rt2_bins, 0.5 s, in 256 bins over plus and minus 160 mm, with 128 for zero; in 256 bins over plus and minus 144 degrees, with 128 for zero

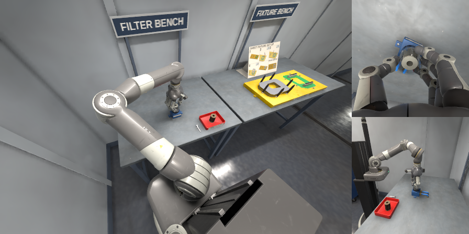R 514 -226 950, 0 0 -100, -14 99 0, 50, tips 0 -39 175, 30 19 178, 0 35 178, -30 18 178. Camera 3 114 1569, 53 -35 -77, -56 -83 0

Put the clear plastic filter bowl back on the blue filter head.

0 128 128 128 128 128 131 161 128 101 136 128 145 133 128 145 131 128 144 133
